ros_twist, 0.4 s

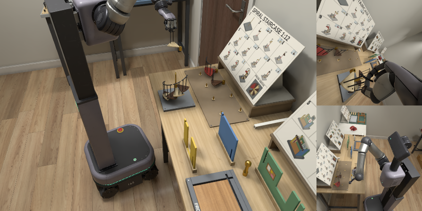R 355 -138 271, -11 -20 -97, 19 -97 17, 0, tips 15 31 90, 17 42 92, 6 38 53, -9 36 47. Base. Camera -174 -1185 856, 29 69 -67, 90 -43 -5

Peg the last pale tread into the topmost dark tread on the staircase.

twist: {linear: {x: -0.023, y: -0.010, z: 0.012}, angular: {x: 0.00, y: -0.01, z: -0.96}}
gripper: {position: 0.000}
thumb: {thumb_x: 0.000, thumb_y: 0.000, thumb_z: 0.000}
index: {index_x: 0.000, index_y: 0.000, index_z: 0.000}
middle: {middle_x: 0.000, middle_y: 0.000, middle_z: 0.000}
ring: {ring_x: 0.000, ring_y: 0.000, ring_z: 0.000}
cmd_vel: {linear: {x: 0.000, y: 0.000}, angular: {z: 0.000}}
